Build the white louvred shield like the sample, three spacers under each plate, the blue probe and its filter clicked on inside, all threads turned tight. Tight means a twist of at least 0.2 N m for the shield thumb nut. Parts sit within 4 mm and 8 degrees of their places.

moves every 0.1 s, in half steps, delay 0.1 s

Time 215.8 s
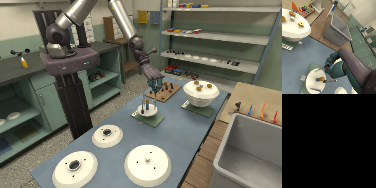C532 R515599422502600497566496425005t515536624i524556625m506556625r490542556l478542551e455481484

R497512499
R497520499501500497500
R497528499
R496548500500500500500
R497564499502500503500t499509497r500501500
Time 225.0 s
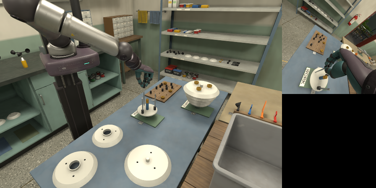C532 R501598433503600502575497566005t515536624i524555625m506557625r490542556l478542551e409502387

hold
hold
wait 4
R497504502502500499500
R497510502
R497516502
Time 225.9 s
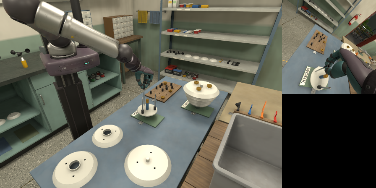C532 R501599433502600502575497566005t515536624i524555625m506557625r490542556l478542551e409503387

R498522501
R498538501
R499556503498500501500
R499572503491500505500
R500580504484500509500
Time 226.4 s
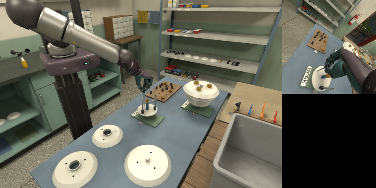C532 R501606433502600503575496566005t515536624i524555625m506557625r490542556l478542551e411507385

R500582507476500514500
R501580509471498517500
R501562506474498515500
R500542504481498511500
R498522501490500506500t501511496i499496499m500496498r500501499
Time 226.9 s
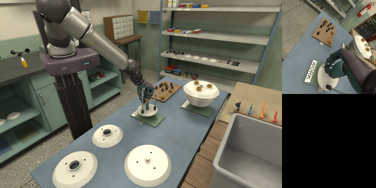C532 R501623433493599487574514566005t515536624i524555625m506557625r490542556l478542551e431503395

hold
hold
hold
Rt501508498i499497499m500496499
Rt500503500i500499500m500499500
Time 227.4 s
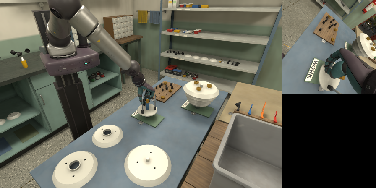C532 R501626433490598483574519565005t515536624i524555625m506557625r490543556l478542551e436502399

Rt500499500i500501500m500501500
Rt500497500i500503500m500503500
hold
hold
Ri500503500m500501500r500499502l500499501
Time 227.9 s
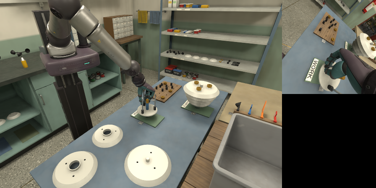C532 R501626433490598483574519565011t515533624i524558625m506560625r490543556l478542551e436502399

Ri500503500m500501500r500496503l500498505
R498496501t500497500i500505500m500503500r500498506l500499503
R498484501m500503500r500499504l501498503
R498468501r500500503l501498503
R497438502r500500502
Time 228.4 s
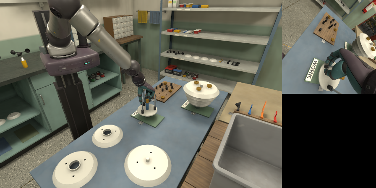C532 R501625433490598483574519565018t515530624i524563625m506563625r490540561l478539555e436501399

R497410502r500500502l500500502
R496392500r500500502l500500502
R497390499r500500502
R496410500r500500502l500500501
R498434501
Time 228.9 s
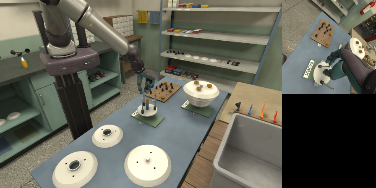C532 R501606433490598483574519565019t515530624i524564625m506563625r490540565l478538559e427491401

R498464501
hold
hold
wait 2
Rt500495501i500506502m500503501r500500501
Rt500483502i500520503m500514502r499499514l501499504
